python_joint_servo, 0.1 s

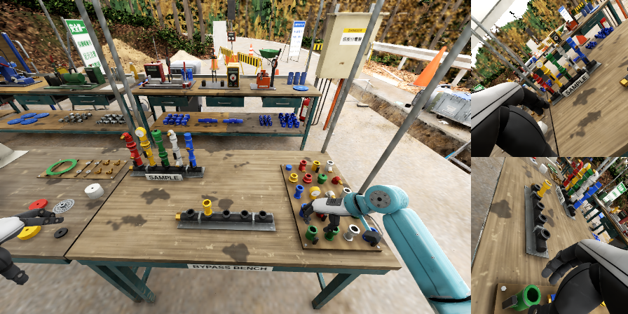R joints 6 34 9 109 59 -83 -38, 414 -326 86, 0 0 -100, 71 71 0, 42, tips 16 18 124, 24 75 126, 7 75 125. L joints 102 111 -110 139 46 -38 41, 373 389 229, 26 -2 -97, -96 10 -26, 96, tips 15 12 123, 21 -106 124, 4 -106 125. Torso joints 366. Base. Head -8 38. Camera 134 -12 619, 78 -11 -61, -14 -99 0
right.servo_j([0.102, 0.587, 0.151, 1.897, 1.036, -1.440, -0.669])
right.gripper.move(0.042)
right.move_thumb(0.016, 0.018, 0.124)
right.move_index(0.024, 0.075, 0.126)
right.move_middle(0.007, 0.075, 0.125)
left.servo_j([1.776, 1.930, -1.921, 2.432, 0.811, -0.664, 0.716])
left.gripper.move(0.096)
left.move_thumb(0.015, 0.012, 0.123)
left.move_index(0.021, -0.106, 0.124)
left.move_middle(0.004, -0.106, 0.125)
torso.move(0.366)
base.move(0.000, 0.000, 0.000)
head.move(-0.139, 0.661)

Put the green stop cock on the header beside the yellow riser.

right.servo_j([0.094, 0.575, 0.141, 1.879, 1.026, -1.417, -0.684])
right.move_thumb(0.015, 0.018, 0.124)
head.move(-0.138, 0.661)
